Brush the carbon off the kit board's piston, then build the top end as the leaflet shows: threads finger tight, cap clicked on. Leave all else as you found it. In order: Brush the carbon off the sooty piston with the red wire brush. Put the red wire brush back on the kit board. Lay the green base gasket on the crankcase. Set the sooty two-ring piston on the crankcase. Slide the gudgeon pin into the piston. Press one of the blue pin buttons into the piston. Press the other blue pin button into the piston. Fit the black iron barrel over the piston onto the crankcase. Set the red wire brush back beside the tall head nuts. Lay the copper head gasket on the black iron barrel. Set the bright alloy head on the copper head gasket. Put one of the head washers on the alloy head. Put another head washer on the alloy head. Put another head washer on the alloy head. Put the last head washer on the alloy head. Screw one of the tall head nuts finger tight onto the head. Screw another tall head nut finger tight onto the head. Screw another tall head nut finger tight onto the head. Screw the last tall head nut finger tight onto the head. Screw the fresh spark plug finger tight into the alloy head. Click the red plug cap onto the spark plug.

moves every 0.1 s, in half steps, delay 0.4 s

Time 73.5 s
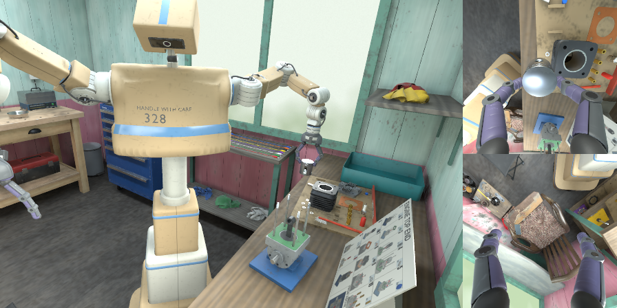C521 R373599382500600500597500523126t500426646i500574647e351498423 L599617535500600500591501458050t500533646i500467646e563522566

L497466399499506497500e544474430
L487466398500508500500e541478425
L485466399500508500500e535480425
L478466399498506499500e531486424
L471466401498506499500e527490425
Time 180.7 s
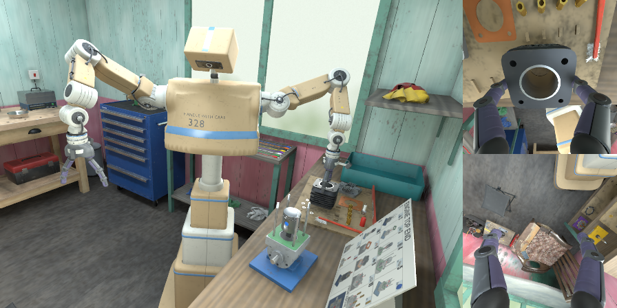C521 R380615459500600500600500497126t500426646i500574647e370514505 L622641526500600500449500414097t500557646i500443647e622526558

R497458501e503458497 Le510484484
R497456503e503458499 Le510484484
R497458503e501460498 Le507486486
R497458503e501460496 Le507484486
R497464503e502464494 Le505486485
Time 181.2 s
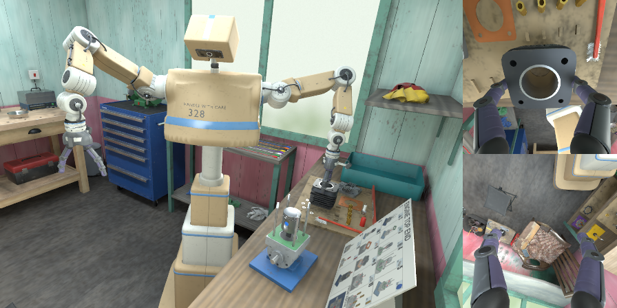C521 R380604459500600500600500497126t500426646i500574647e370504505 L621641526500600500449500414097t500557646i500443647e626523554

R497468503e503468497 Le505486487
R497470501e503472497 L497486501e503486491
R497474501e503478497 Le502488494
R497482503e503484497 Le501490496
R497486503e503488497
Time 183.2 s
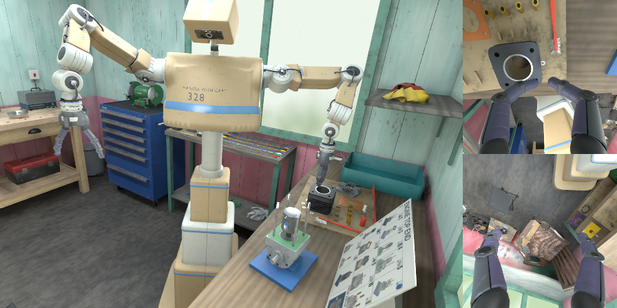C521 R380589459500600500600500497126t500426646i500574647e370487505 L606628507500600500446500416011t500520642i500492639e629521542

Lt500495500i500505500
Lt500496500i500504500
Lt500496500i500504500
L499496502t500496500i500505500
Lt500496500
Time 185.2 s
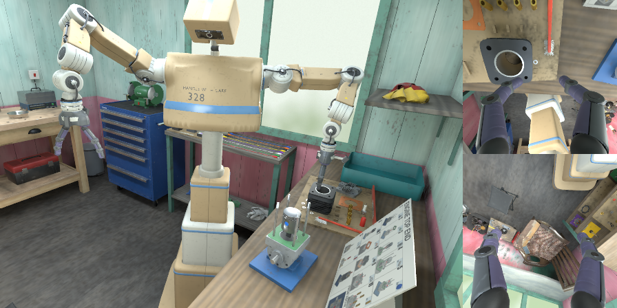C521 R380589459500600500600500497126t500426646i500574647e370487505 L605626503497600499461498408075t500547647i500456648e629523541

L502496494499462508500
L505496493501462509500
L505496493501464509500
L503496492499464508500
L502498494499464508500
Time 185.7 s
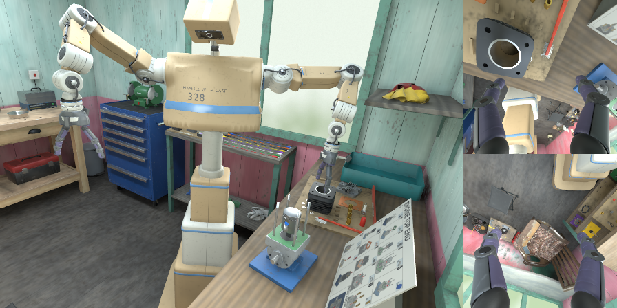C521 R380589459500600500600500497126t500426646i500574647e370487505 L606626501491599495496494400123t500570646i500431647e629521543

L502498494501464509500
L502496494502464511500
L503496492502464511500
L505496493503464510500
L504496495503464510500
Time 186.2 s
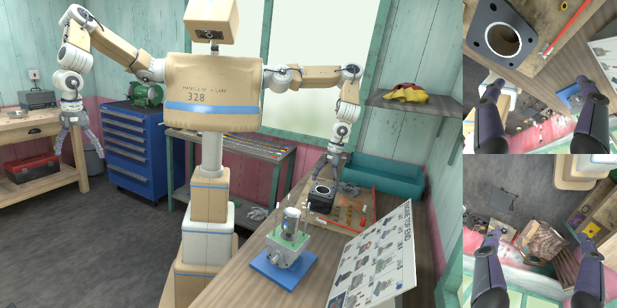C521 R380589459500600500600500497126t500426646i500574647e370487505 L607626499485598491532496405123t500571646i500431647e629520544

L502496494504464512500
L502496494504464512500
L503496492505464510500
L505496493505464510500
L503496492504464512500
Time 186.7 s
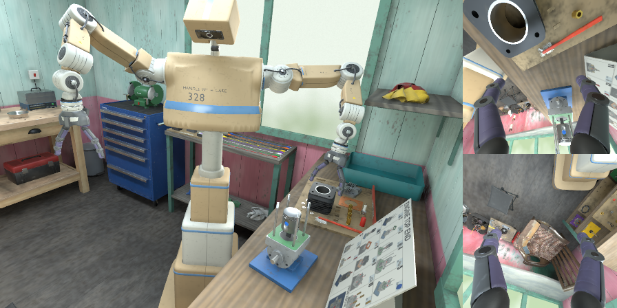C521 R380589459500600500600500497126t500426646i500574647e370487505 L608625496479597488562504422123t500571646i500431647e629519544

L502496494506466513500
L504496495506466513500
L502496494506466513500
L503496492508464513500
L503498492508466513500
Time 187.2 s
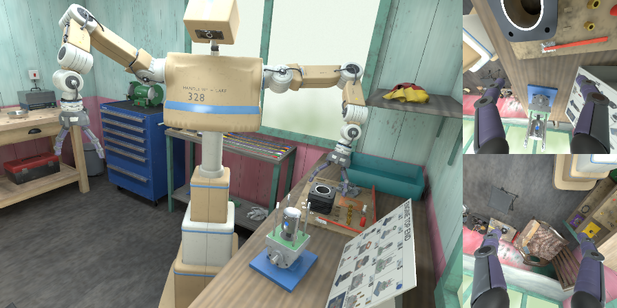C521 R380589459500600500600500497126t500426646i500574647e370487505 L609625493473595484584516448123t500571646i500431647e629519544

L502498494508466513500
L502496494508466513500
L502496494510466514500
L502496494510468514500
L503496492510466514500
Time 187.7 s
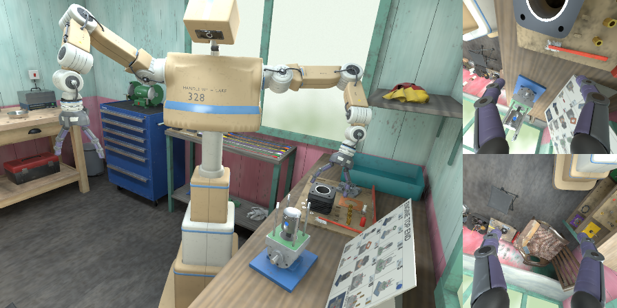C521 R380589459500600500600500497126t500426646i500574647e370487505 L610625491466592481593530479123t500571646i500431647e629520544

L503496492510466514500
L502496494512468515500
L502496494512468515500
L503498492512466515500
L503498492512466515500
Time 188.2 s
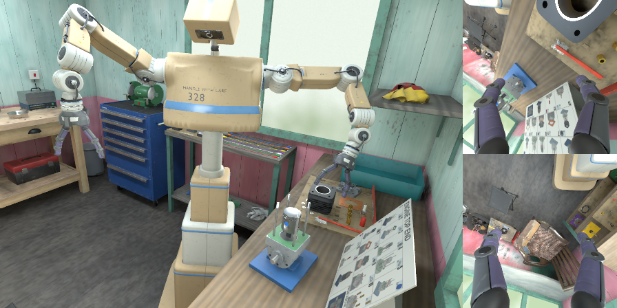C521 R380589459500600500600500497126t500426646i500574647e370487505 L611625488461589478590543513123t500571646i500431647e629521543

L502496494511468517500
L504496495511468517500
L502496494514468515500
L503496492514468515500
L502496494513470517500
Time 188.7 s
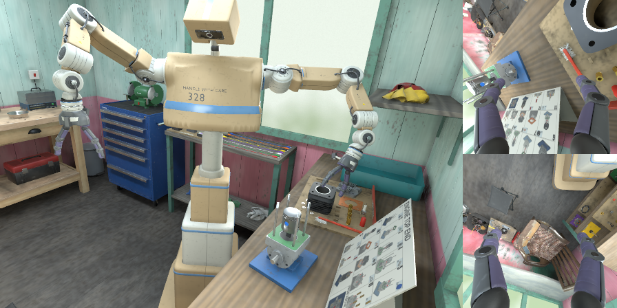C521 R380589459500600500600500497126t500426646i500574647e370487505 L612624486455586475574551544123t500571646i500431647e629523542

L502496494515470518500
L503498492514470515500
L503498492513470517500
L502500494515470518500
L502504494517470519500
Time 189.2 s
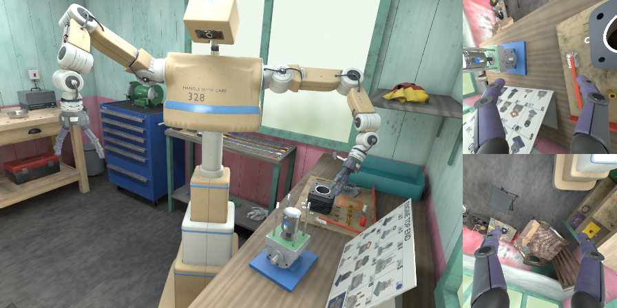C521 R380589459500600500600500497126t500426646i500574647e370487505 L613624484450582472548554569123t500571646i500431647e629525541

L500504494517472519500
L502504494517472519500
L502506494517472519500
L502506494517472517500
L502506494517472519500
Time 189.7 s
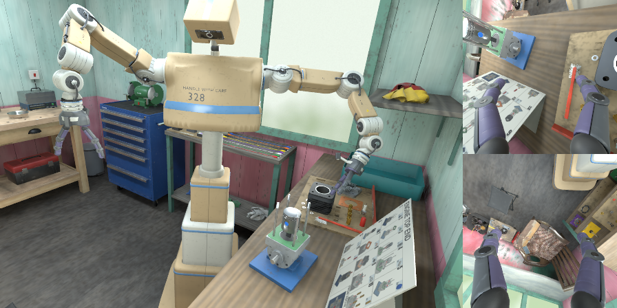C521 R380589459500600500600500497126t500426646i500574647e370487505 L614625481445577469517547586123t500571646i500431647e629527539

L502504494517472519500
L501506492519472519500
L503506492519474519500
L502506494519474519500
L502504494519474519500
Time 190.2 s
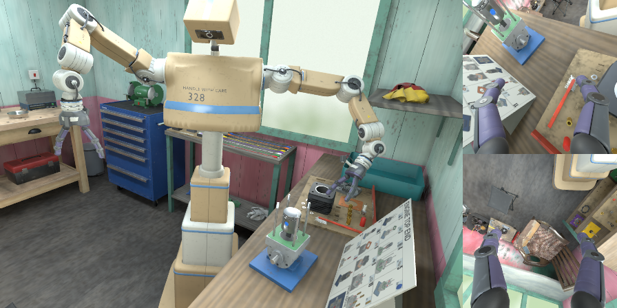C521 R380589459500600500600500497126t500426646i500574647e370487505 L615627479440572466486532594123t500571646i500431647e629531536

L500504494517478519500
L499502496514480515500
L499502497511484510500
L500500500506490506500
hold
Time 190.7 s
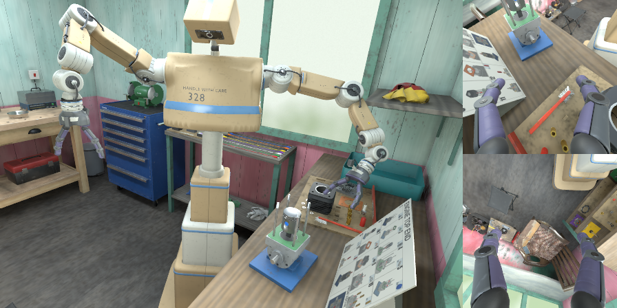C521 R380589459500600500600500497126t500426646i500574647e370487505 L616629476436567463459510591123t500571646i500431647e628537532

hold
L497496501500500500500
hold
hold
hold
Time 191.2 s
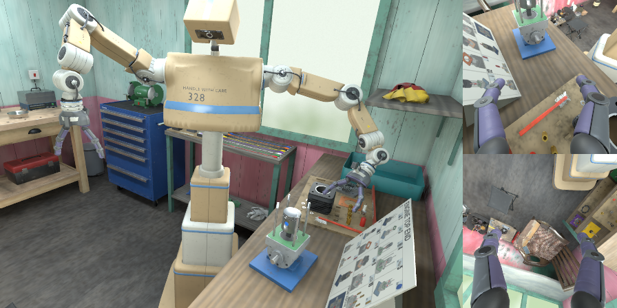C521 R380589459500600500600500497126t500426646i500574647e370487505 L617630475434565462449500586123t500571646i500431647e627540531

hold
L498496506
hold
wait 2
B501499503
B504496512
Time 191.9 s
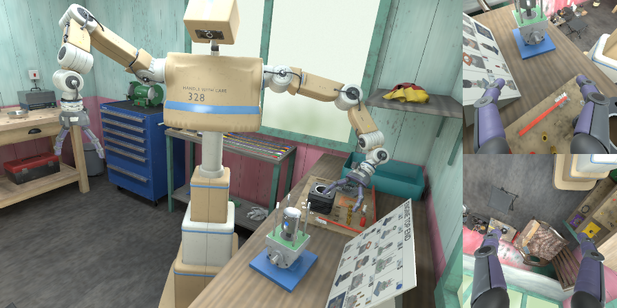C521 R380589459500600500600500497126t500426646i500574647e370487505 L616630475434565462449500586123t500571646i500431647e627540532

B509491526
B515486540
B520482552
B524479562
B526477569
B526476571
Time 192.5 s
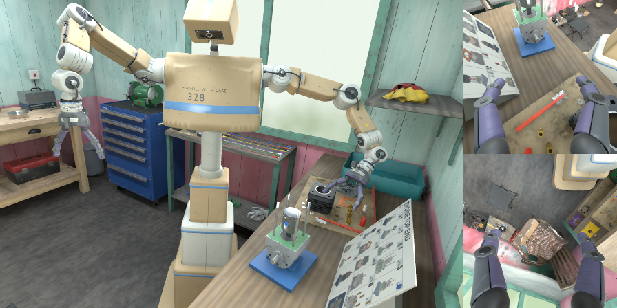C521 R382588454500600500600500501126t500426646i500574647e370487499 L618630479436565459446500584123t500571646i500431647e626539535

L499498504 B527476571
B526477568
B524478564
B521481555
B517485543
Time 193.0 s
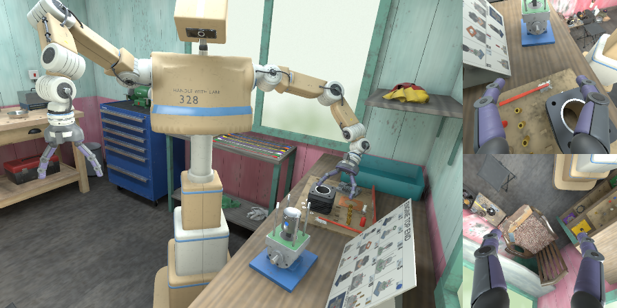C521 R396589418500600500597500524126t500426646i500574647e374487460 L619630498447565445428500569123t500571646i500431647e614540555

B511490529
B505495516
hold
hold
hold
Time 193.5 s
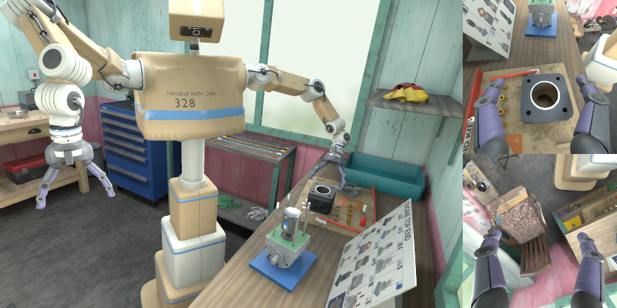C521 R416589388500600500589500545126t500426646i500574647e386487425 L616630516461565435414500552123t500571646i500431647e599539571

hold
hold
hold
hold
L497498503
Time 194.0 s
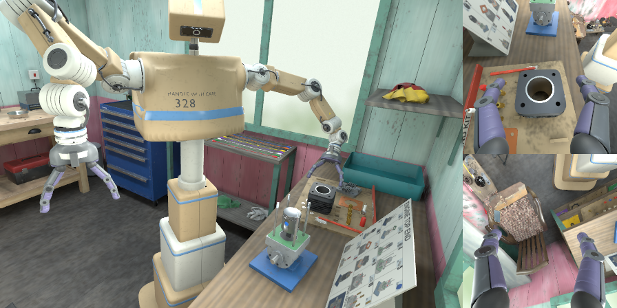C521 R420588386500600500588500547126t500426646i500574647e388487421 L616630519463565434413500549123t500571646i500431647e597539573

L499508504
L499516504
L497518503
L497514503
L499508502501498498500
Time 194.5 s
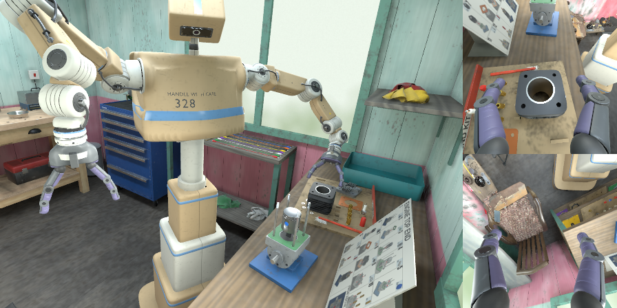C521 R420589386500600500588500547126t500426646i500574647e388487421 L616630519462565434413500549123t500571646i500431647e597540573

hold
hold
hold
L496512501
L496528501498502499500
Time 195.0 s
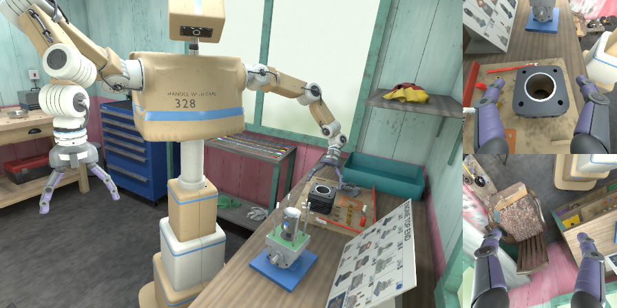C521 R420589386500600500588500547126t500426646i500574647e388487421 L616635519463565434413500549123t500571646i500431647e597544571

L497534501
L497532501
L497526501
L497518503
L497508501500498500500
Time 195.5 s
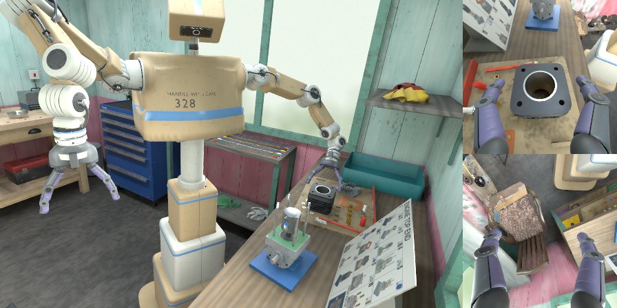C521 R420589386500600500588500547126t500426646i500574647e388487421 L616637519463565434413500549123t500571646i500431647e596547570

L496500501
hold
hold
hold
Lt500494500i500504500
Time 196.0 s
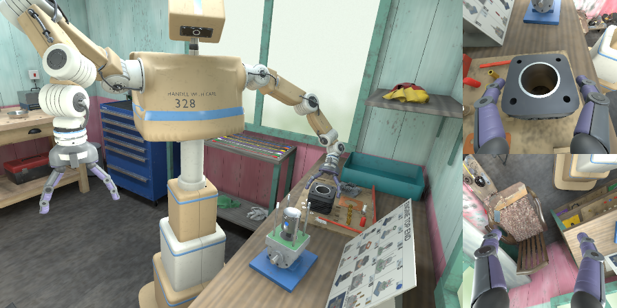C521 R420589386500600500588500547126t500426646i500574647e388487421 L616645519463565433413500549123t500571646i500431647e594555566

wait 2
Lt500497500i500504500
hold
Lt500498500i500504500
Lt500498500i500503500
Lt500497500i500503500
Lt500497500i500503500
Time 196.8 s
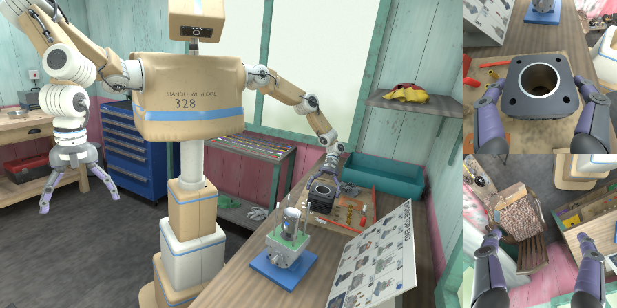C521 R420589386500600500588500547126t500426646i500574647e388487421 L616645519463565433413500549113t500564646i500435647e594555567

Lt500497500i500503500
Lt500497500i500499500
Lt500497500
Li500506501
Lt500488501i500522501
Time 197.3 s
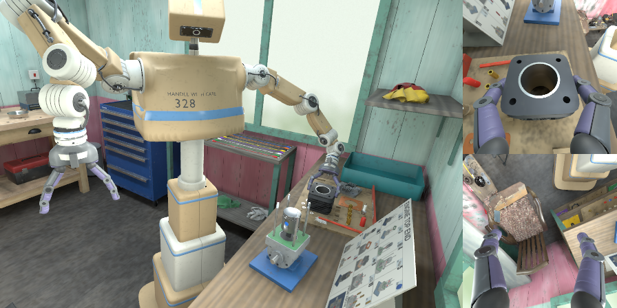C521 R420589386500600500588500547126t500426646i500574647e388487421 L616645519463565433413500549103t500560646i500440647e594555567

Lt500479501i500536499
Lt500475500i500539498
Lt500474499i500539497
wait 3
L497494501
L497490501
L498488499
L498484499497500501500
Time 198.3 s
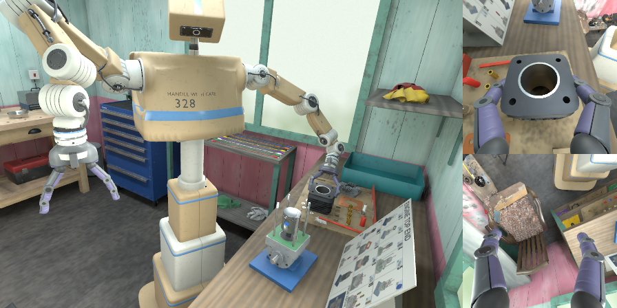C521 R420589386500600500588500547126t500426646i500574647e388487421 L616645519463565433413500549097t500556646i500442647e594555567

L497482501
L497484501495500502500
L499484504493500502500
L499484504495502502500
L499484502495500502500
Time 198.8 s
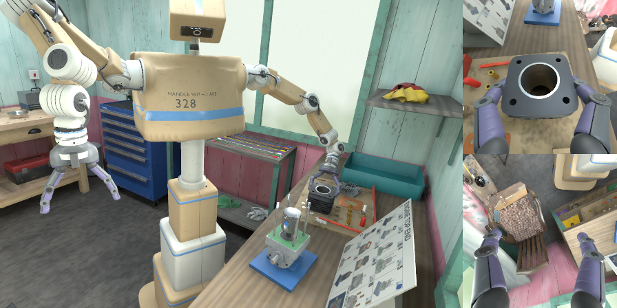C521 R420589386500600500588500547126t500426646i500574647e388487421 L616644519462564433413500549097t500556646i500442647e594554567

L499480504495500502500
L498482506495500502500
L499484504496500501500
L495486502495500502500
L497486501495500502500
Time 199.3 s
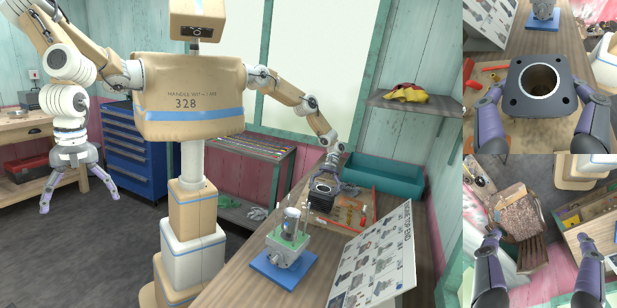C521 R420589386500600500588500547126t500426646i500574647e387487421 L616643519461560431413500549098t500556646i500442647e594557567

L497486501495500502500
L497486501495500502500
L497488503496500501500
hold
hold
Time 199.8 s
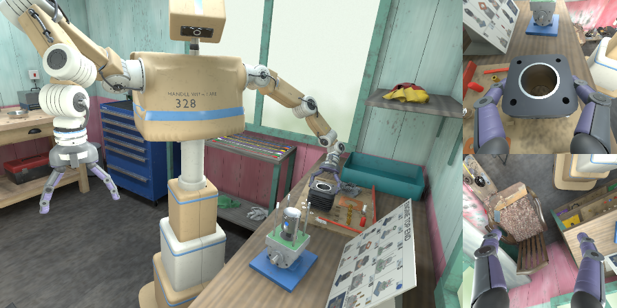C521 R420589386500600500588500547126t500426646i500574647e387487421 L617641519459556428413500549098t500556646i500442647e593559567

hold
hold
hold
L496488501
hold
